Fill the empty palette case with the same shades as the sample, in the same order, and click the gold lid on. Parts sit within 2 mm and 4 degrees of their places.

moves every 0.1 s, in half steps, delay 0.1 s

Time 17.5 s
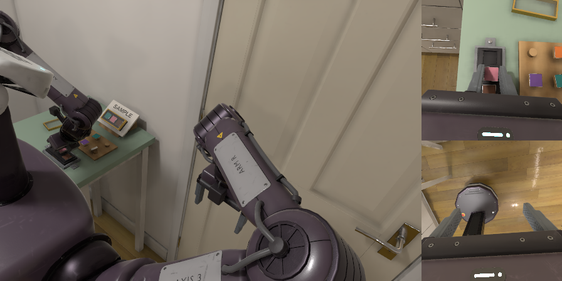C538 R528646364500600500579500438110e532566288 L393693457451579536559500580025e380582431

L498500496
hold
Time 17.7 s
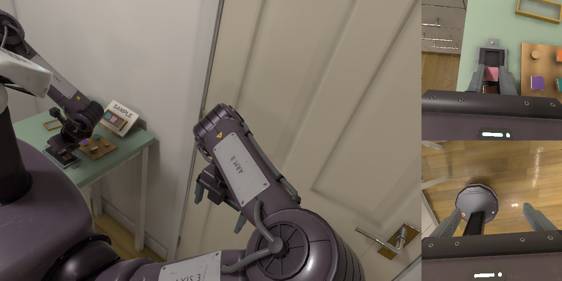C538 R527646364500600500579500438110e532566288 L393693457450579535558501581025e381583432

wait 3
L498500498
hold
hold
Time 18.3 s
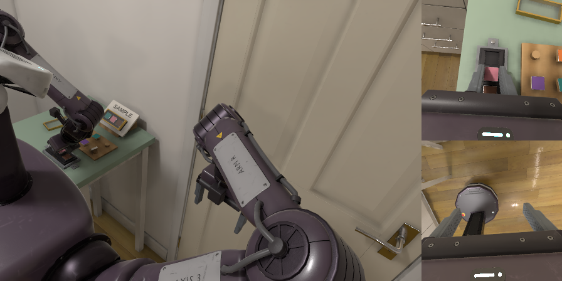C538 R527646364500600500579500438110e532566288 L393694457450579535558501581025e381583432

hold
L500502498
L500506498
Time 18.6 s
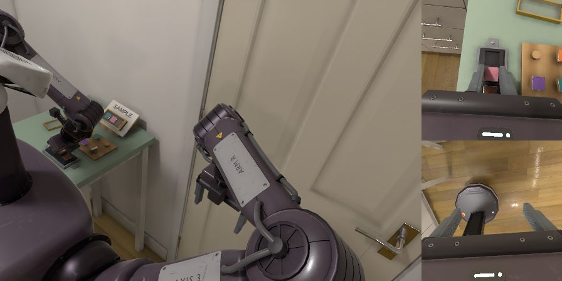C538 R527646364500600500579500438110e532566288 L393694457450579535558501581025e381583432

L498506498
L498504498
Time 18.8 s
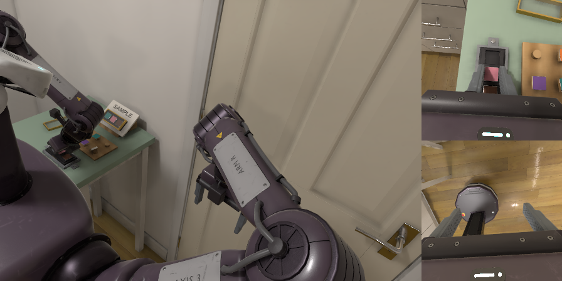C538 R527646364500600500579500438110e532566288 L393695457450579535558501581025e382583432

L500504498
L500504498
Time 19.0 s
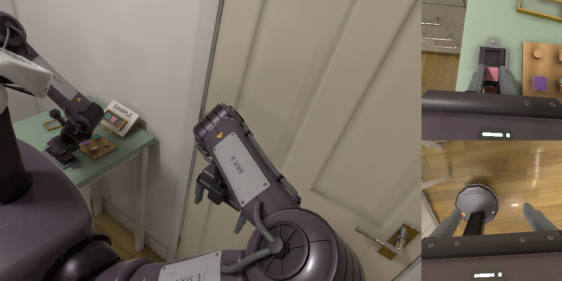C538 R527646364500600500579500438110e532566288 L393695457450579535558501581025e382584432

hold
hold
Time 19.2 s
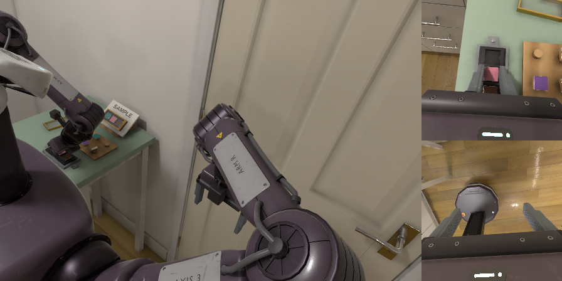C538 R527646364500600500579500438110e532566288 L393695457450579536558500581025e382584433

L498500498500500500515
L498500498500500500514
hold
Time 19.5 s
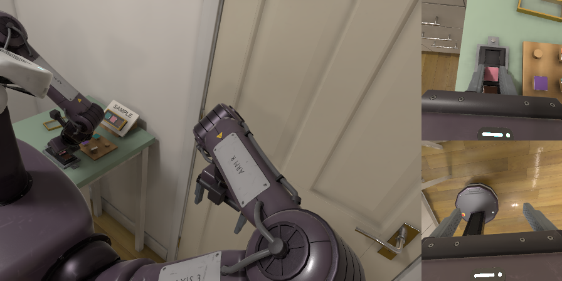C538 R528646364500600500579500438110e532566288 L393695457450579536558500581027e382584433

hold
L500500500
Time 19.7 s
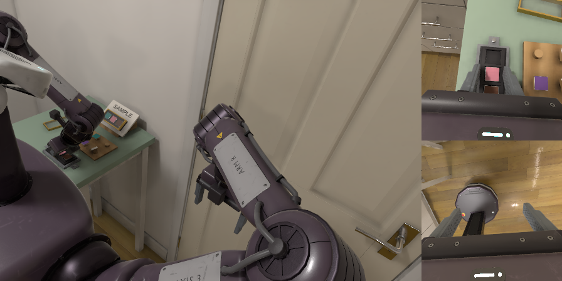C538 R527646364500600500579500438110e532566288 L393695457450579536558500581040e382584433

hold
L502494502498500496500
L507482507495498490500
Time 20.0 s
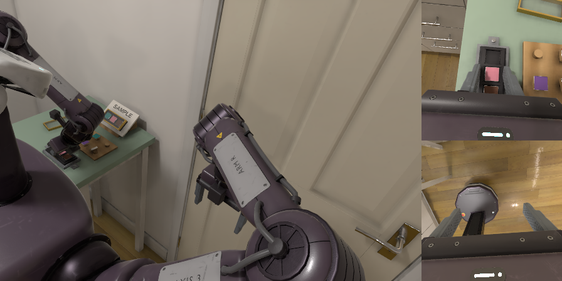C538 R528646364500600500579500438110e532566288 L393695457450579535558501581039e381584432

L521470524488496481500
L543466550479494468500
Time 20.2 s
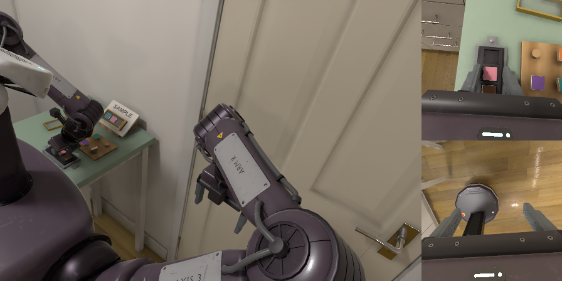C538 R528646364500600500579500438110e532566288 L394693459453582532557500582039e375582430

L561474568474492461500
L568484577473490457500
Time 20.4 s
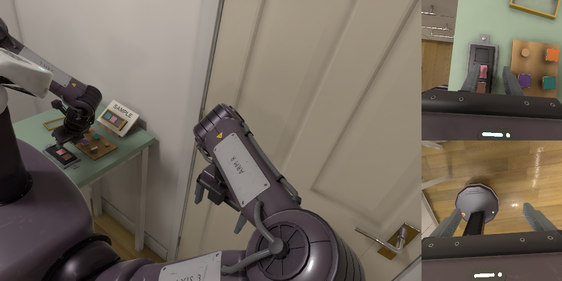C538 R527646364500600500579500438110e532566288 L400689465464590523555500583039e369583429

L566496575476490458500
L561506568478492462500
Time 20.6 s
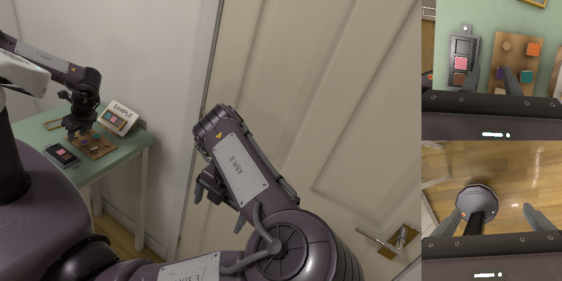C538 R527646364500600500579500438110e532566288 L408688474479597512552500586039e369586430

L548512551483494468500
L529512529490496479500
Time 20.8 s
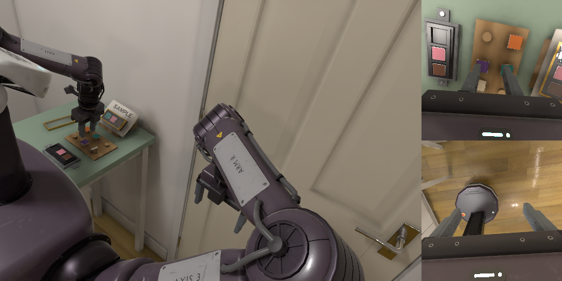C538 R528646364500600500579500438110e532566288 L414690482492600504549501587039e371589432

L513510513495498488500
hold
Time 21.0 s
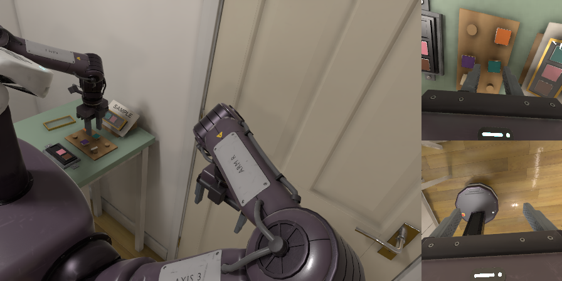C538 R527646364500600500579500438110e532566288 L417691484499600500548501588039e371590433

hold
hold
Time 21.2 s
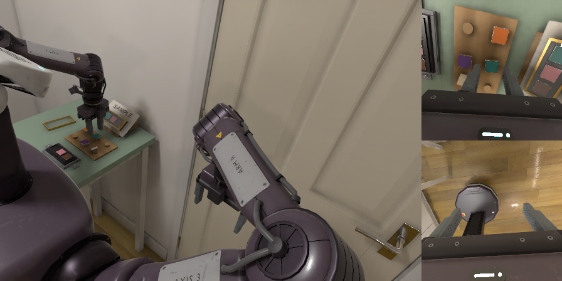C538 R527646364500600500579500438110e532566288 L417692485500600499548501588039e371590433

hold
L502514496
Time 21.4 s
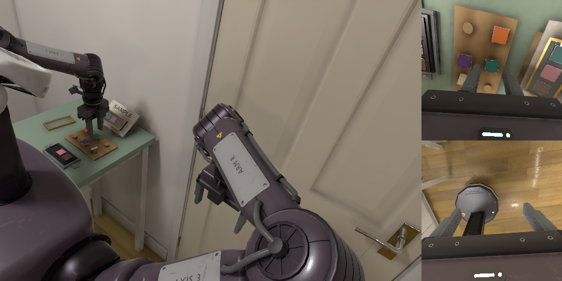C538 R527646364500600500579500438110e532566288 L417692485500600500548501588039e371590433

L504526496
L502522496
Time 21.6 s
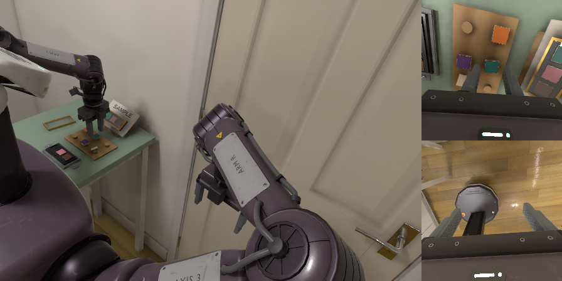C538 R527646364500600500579500438110e532566288 L418695484500600499548501588039e372592434

L500512498
hold
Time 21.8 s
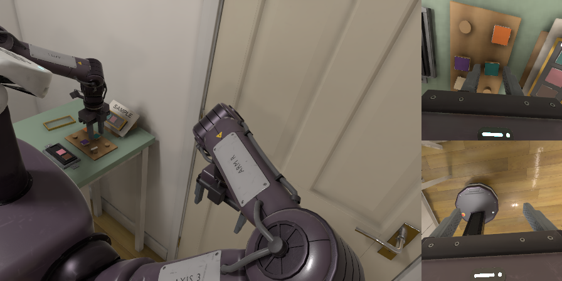C538 R527646364500600500579500438110e532566288 L418697484500600500548501588039e372592434

L500500496
hold
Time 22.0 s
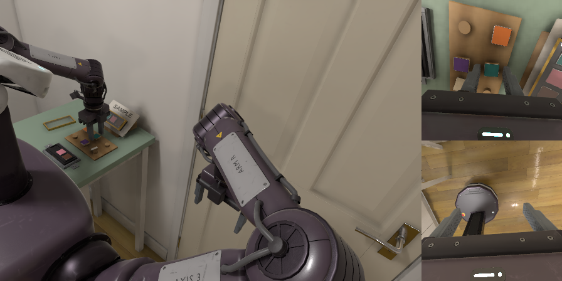C538 R527646364500600500579500438110e532566288 L418697484500600500548500588039e372592434

hold
L500498498500498500483
hold
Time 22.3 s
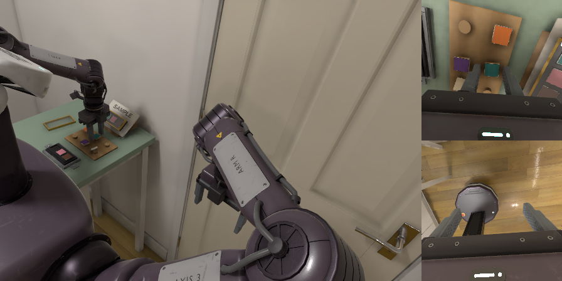C538 R527646364500600500579500438110e532566288 L418697484500600500548501588039e372592434

hold
hold
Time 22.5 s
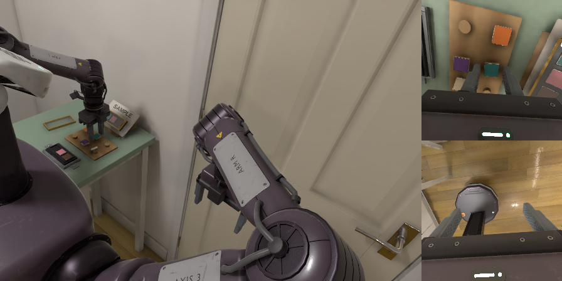C538 R527646364500600500579500438110e532566288 L418697484500600500548501588039e372592434

hold
hold
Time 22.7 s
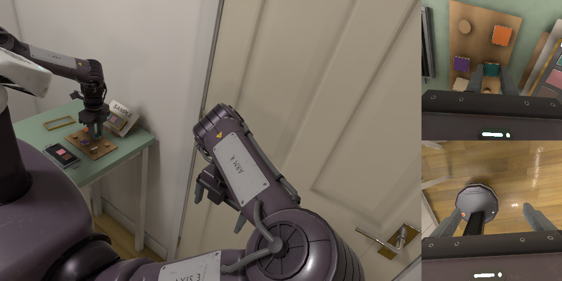C538 R527646364500600500579500438110e532566288 L418697484500600500548501588026e372592434

L498496496
L493486493502502500500
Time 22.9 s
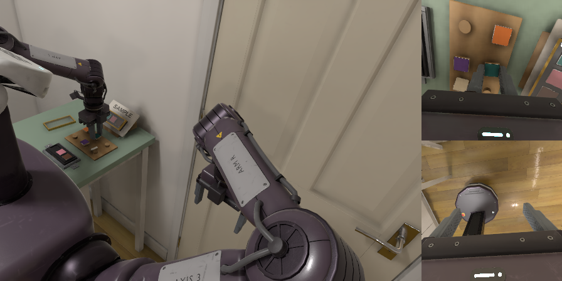C538 R527646364500600500579500438110e532566288 L418697484500600500548501588026e372592434

L482474486502504500496
L456468464500506500500
